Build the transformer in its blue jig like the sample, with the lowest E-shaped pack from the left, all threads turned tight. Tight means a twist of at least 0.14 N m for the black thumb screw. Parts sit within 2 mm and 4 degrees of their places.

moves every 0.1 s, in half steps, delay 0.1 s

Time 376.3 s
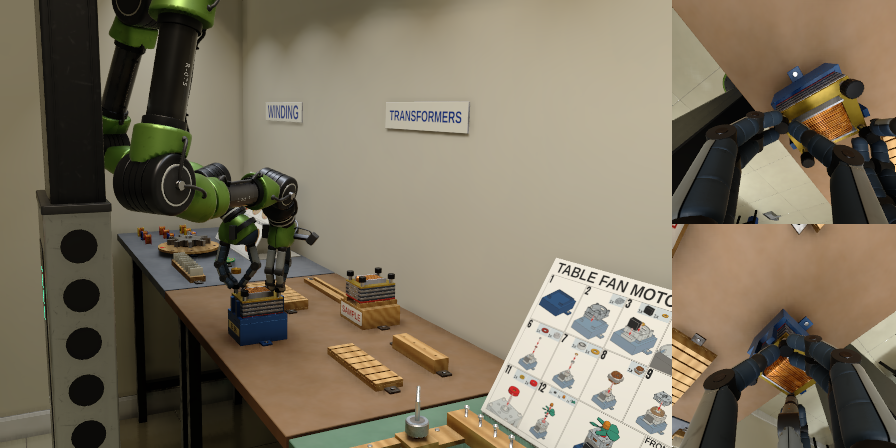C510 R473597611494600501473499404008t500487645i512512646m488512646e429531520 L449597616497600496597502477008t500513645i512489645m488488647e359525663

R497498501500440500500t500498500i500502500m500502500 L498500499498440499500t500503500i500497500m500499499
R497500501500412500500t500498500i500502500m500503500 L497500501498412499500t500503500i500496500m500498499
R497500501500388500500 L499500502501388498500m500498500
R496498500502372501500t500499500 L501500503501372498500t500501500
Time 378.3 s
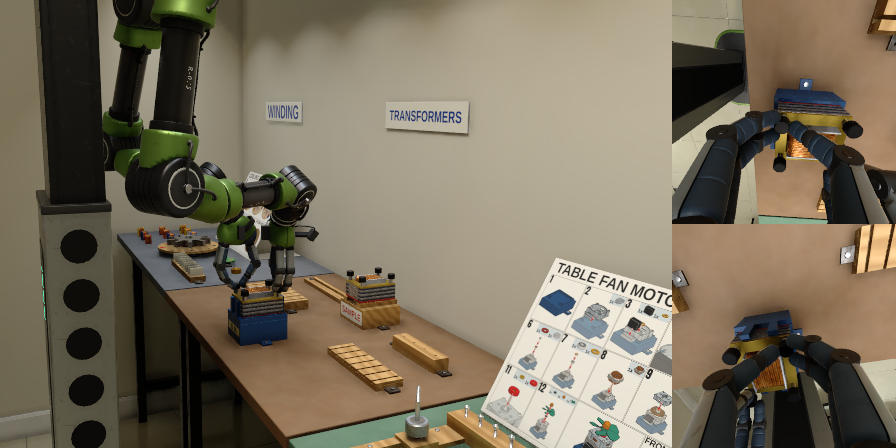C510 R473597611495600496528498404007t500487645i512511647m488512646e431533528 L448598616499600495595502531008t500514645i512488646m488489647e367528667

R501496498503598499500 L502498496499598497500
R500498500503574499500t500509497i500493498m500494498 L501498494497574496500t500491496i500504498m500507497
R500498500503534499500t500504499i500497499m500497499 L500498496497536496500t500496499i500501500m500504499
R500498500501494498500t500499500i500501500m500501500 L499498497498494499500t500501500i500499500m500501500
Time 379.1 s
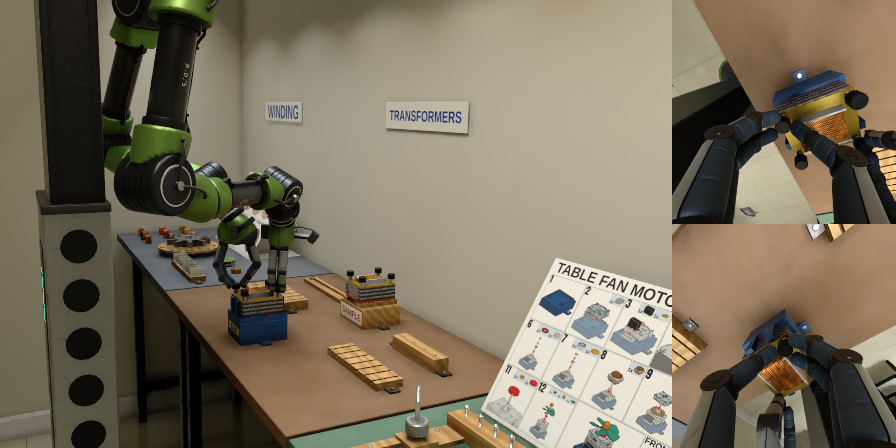C510 R473597611495600498501498400013t500484645i512514647m488514647e429531522 L448598616498600495600502504012t500516645i512487646m488486646e361525666

R497500501502366501500t500501500 L501500503501364498500
R497498501501360503500t500501500i500502500m500501500 L501500503501360498500
R496498500501364503500 L500498500501364498500i500499500m500498500
R496498498501370503500i500499500m500499500 L498498499503370499500i500499501m500501500
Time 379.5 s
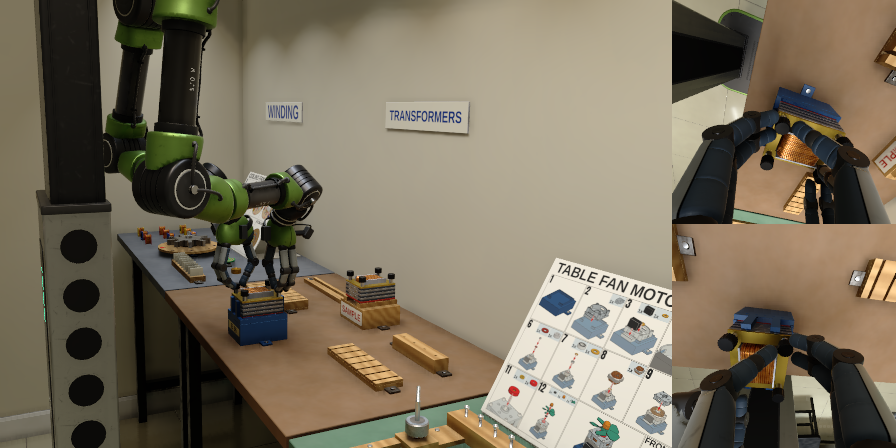C510 R473597611498600495569498428014t500484645i512515647m488515647e433534531 L448598617503600495570502572015t500518645i512486646m488485647e370529666

R496498498499390502500t500504501i500494500m500495500 L498498499502390501500t500496500i500503501m500505500
R496498498499416502500 L496498498502414501500m500505500
R496498498499456502500t500499500i500494500m500499500 L498498499502454501500t500496500i500499500m500505500
R498500499499498502500t500503498i500497498m500497499 L499498497502496501500t500496501m500500499
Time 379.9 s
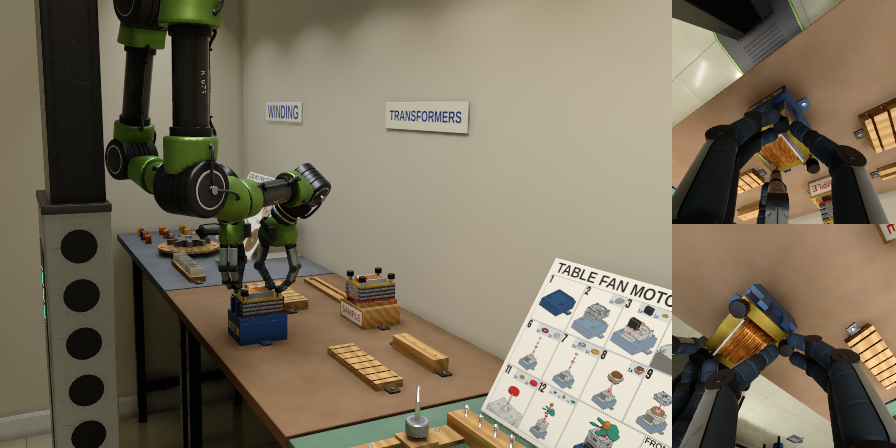C510 R472597611500600495598499482010t500485646i512513648m488513647e440535540 L448597617506600498514501599010t500514645i512486647m488487647e379532658

R500500500500542500500t500507496i500494496m500494497 L501500498499542502500t500498499i500503499m500503499
R500500500500578500500t500511495i500491495m500491496 L501500498499578502500t500495498i500508498m500506498
R499498502500606500500t500507498i500494498m500494498 L501500498500606500500t500494497i500509498
R500498500500624500500m500495498 L499498497500626500500t500494497
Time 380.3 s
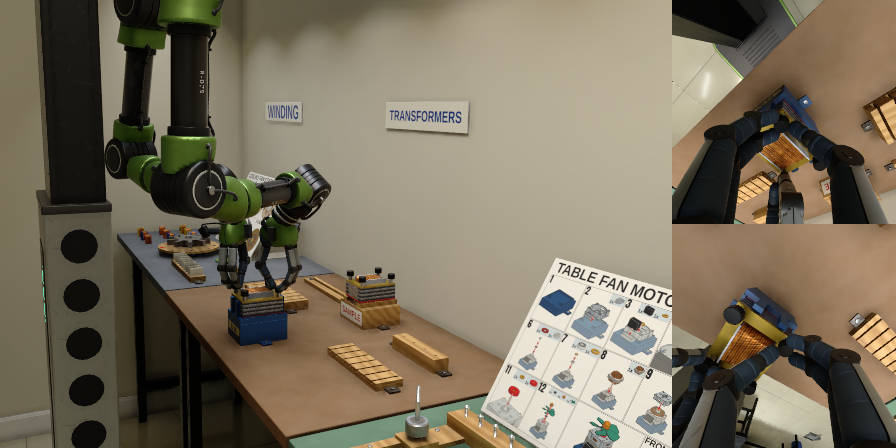C510 R473597611498600495587499450007t500487645i512511646m488512646e437534536 L448598617504600496547502588008t500513645i512487647m488489646e376531662

R502498501500636500500i500495498 L501498498501636498500
R502498501501640498500 L501498498501640498500t500492497i500508497m500504498
R503498499501634498500t500508497i500494498m500494498 L501498498499634497500t500491496i500508497m500505498
R501498498501622498500t500509496i500493497m500493497 L499498497498624499500t500490496i500509496
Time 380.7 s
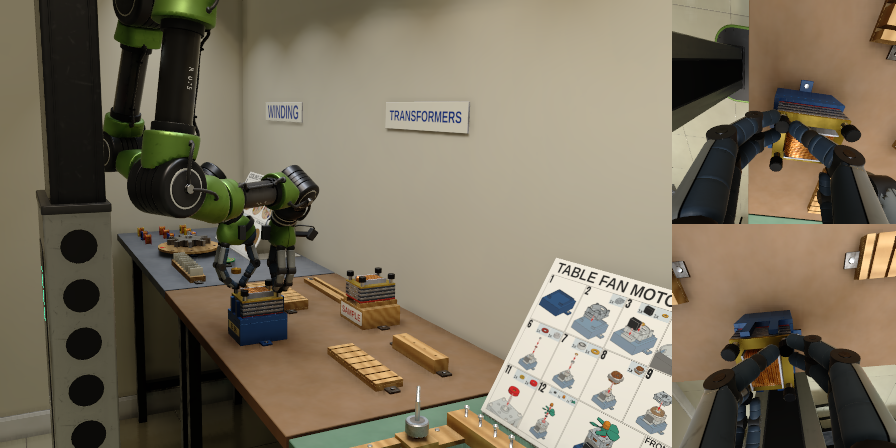C510 R473597611495600496526498403008t500486645i512511647m488512646e430532526 L448598616499600495596502529008t500514645i512488647m488490646e366527667

R501498498503606499500t500510496m500492497 L501498498499606497500
R501498498503584499500 L502498496497584496500i500506498m500506498
R500498500503558499500 L502498496497558496500i500504499m500507497
R500498500503532499500 L502498496497532496500
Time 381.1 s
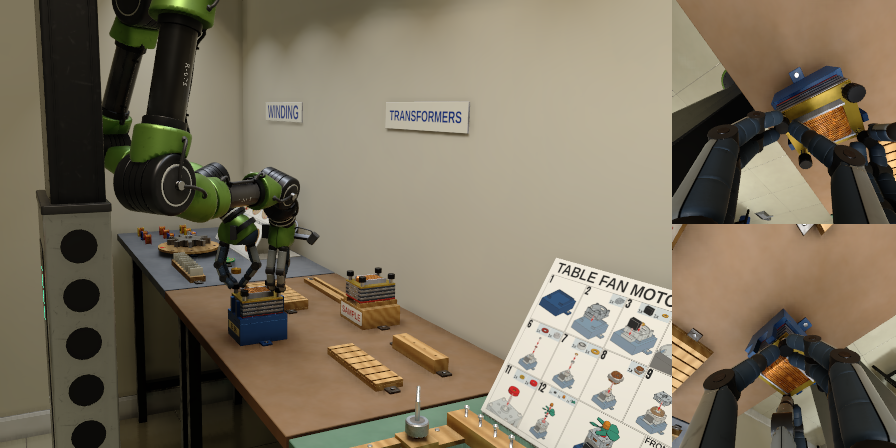C510 R473597611494600500477498403007t500487645i512511646m488512646e429531521 L449598616497600496598502481007t500513645i512490646m488489647e360525664

R500498500501514498500 L501498498498514499500t500494498i500502499m500505498
Li500503499m500506498
Lt500493497i500504498m500507497
Lt500494498i500504499m500506498
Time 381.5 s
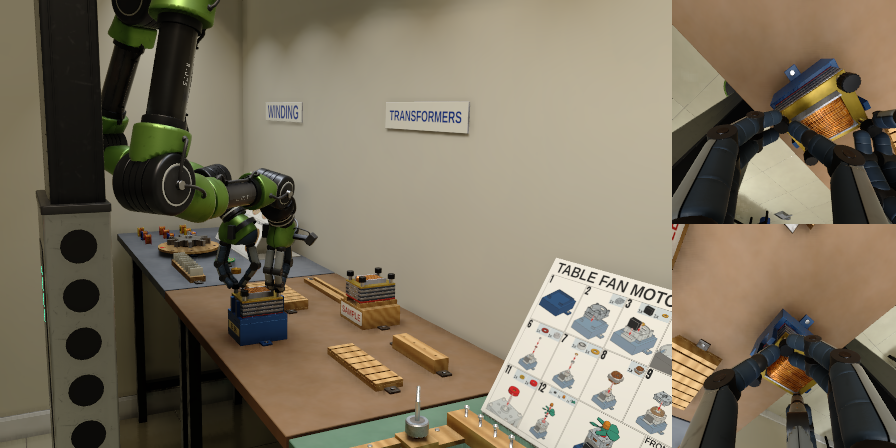C510 R473597611495600501468499405007t500487645i512511647m488512646e429531519 L449598616497600495596501471007t500513645i512489646m488488647e358525662

R500498500500498500500t500507497i500494498m500493497 L499500497500498500500t500495498i500503499m500505498
R500500500500486500500t500503499i500498499m500497499 L499500497500486500500t500498499i500501500m500502499
R498500499500468500500t500499500i500501500m500501500 L498502499500468500500t500501500i500499500m500499500
R498500499500442500500t500498500i500502500m500502500 L498502499500442500500t500502500i500498500m500498500
R498500499500418500500t500497500i500503500m500503500 L498502499500418500500t500503500i500496500m500497500
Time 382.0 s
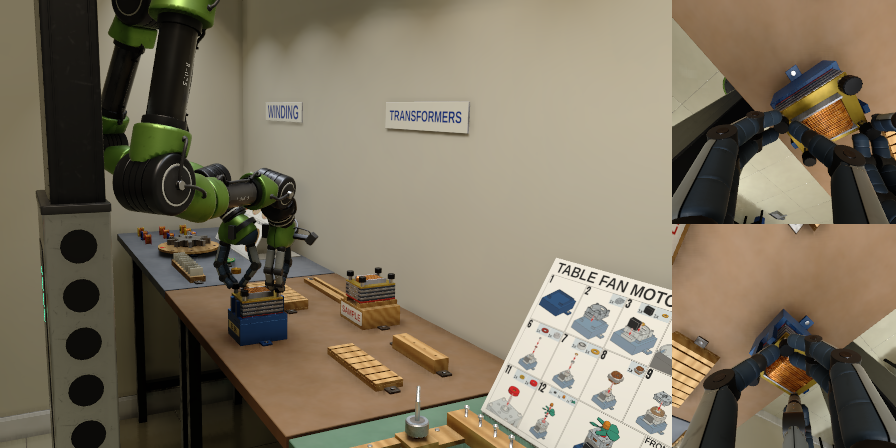C510 R473597611495600500475499403009t500487645i512513647m488513647e429531520 L449598616498600495598501478008t500514645i512489646m488487647e359525663

R497500501500394500500 L498502499500394500500
R497500501502376501500 L499502502501376498500
R497500501502366501500 L500500504501364498500
R497498501502362501500 L500500504503358499500t500501500
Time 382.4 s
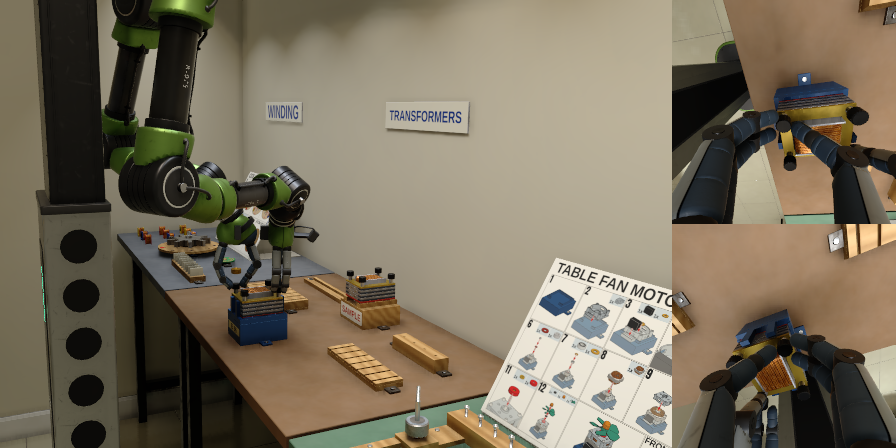C510 R473597611496600497529498404014t500484645i512515647m488515647e430532526 L448598616500600494595502530014t500516645i512485646m488485647e365527667

R497498501501364503500i500501500m500501500 L499498502503362499500
R498498499499372502500 L498498499503370499500i500499500m500499500
R498498499499392502500 L498498499502392501500
R498498499499418502500i500498500m500498500 L498498499502416501500t500500501i500500501m500503500
